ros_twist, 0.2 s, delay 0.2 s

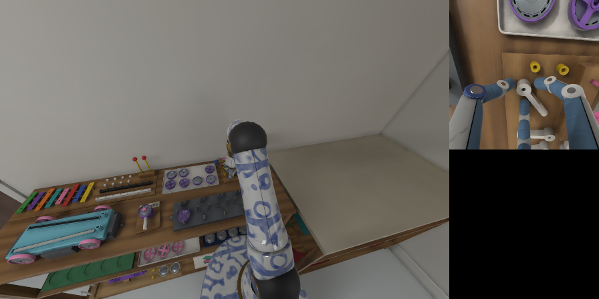R 555 -32 811, -1 2 -100, 89 -45 -2, 36, tips 0 -25 147, 23 14 147, -23 14 146. Base. Camera 22 132 1485, 73 -17 -66, -22 -98 0

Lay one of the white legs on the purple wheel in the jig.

twist: {linear: {x: 0.000, y: 0.000, z: 0.000}, angular: {x: 0.00, y: 0.00, z: 0.00}}
gripper: {position: 0.022}
thumb: {thumb_x: 0.000, thumb_y: 0.016, thumb_z: 0.000}
index: {index_x: -0.012, index_y: -0.005, index_z: 0.000}
middle: {middle_x: 0.011, middle_y: -0.006, middle_z: 0.000}
cmd_vel: {linear: {x: 0.000, y: 0.000}, angular: {z: 0.00}}
